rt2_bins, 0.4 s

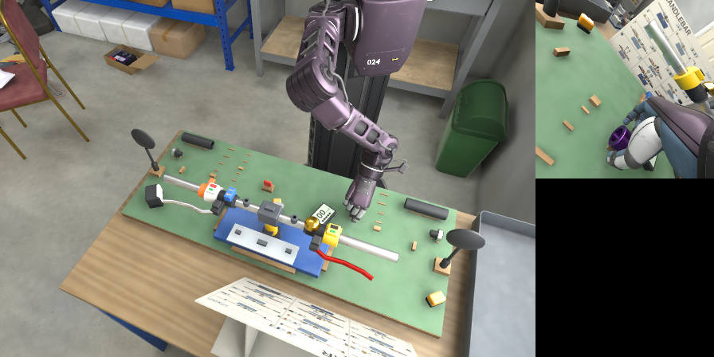R 467 -141 887, -7 -12 -99, 87 -49 0, 31, tips 13 9 104, 13 69 105, 5 36 63, -8 34 55, -18 33 50. Base. Camera 936 -408 1725, -59 4 -80, 13 99 -5

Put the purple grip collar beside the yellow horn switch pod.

0 128 128 127 128 128 128 184 128 133 128 128 124 128 128 128 128 128 128 128 128 128 128 128 128 128
